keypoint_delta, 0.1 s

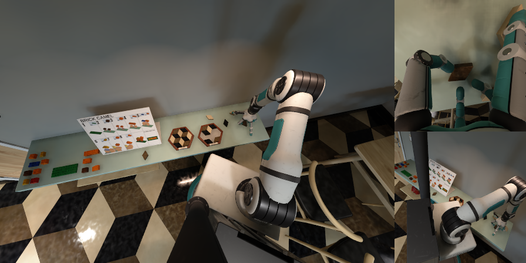R 373 910 497, 0 100 0, 86 0 51, 48, tips 0 -32 132, 112 -36 130, 19 26 132, -19 26 133, -112 -37 130. Base. Camera 937, 0 91 41, 100 0 0

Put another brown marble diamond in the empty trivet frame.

R501511500495499498503499503t500499501i503499497m500500500r500500500l499500500
